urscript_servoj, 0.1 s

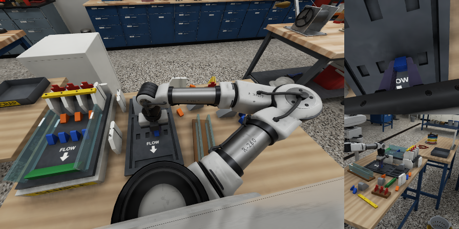R joints 72 105 -82 144 -76 82 72, 528 9 39, 1 0 -100, 0 -100 0, 21. Torso joints 523. Base. Head -10 52. Camera 244 -14 509, 61 -11 -78, -18 -98 0
servoj([1.2588, 1.8263, -1.4384, 2.5066, -1.3223, 1.4389, 1.2538])
rq_move(206)
set_torso([0.523])
set_base([0.000, 0.000, 0.0000])
set_head([-0.1822, 0.8991])

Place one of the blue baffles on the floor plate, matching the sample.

servoj([1.2548, 1.8246, -1.4478, 2.5069, -1.3300, 1.4360, 1.2563])
rq_move(171)
